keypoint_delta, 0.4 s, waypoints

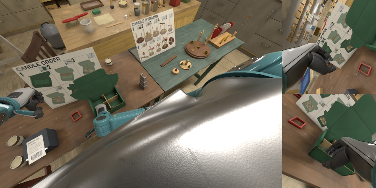R -225 598 172, -4 100 9, -44 -10 89, 26, tips 15 26 124, 21 67 126, 4 67 126. L -448 397 155, -28 96 0, 33 9 -94, 18, tips 15 -30 125, 21 -63 126, 4 -64 125. Base. Camera 649, 0 89 46, 100 0 0

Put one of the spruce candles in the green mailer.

R500500499494498514506500490t500507500i500492500m500492500 L500500500499500504502501496t500500500i500500500m500500500 B500500500
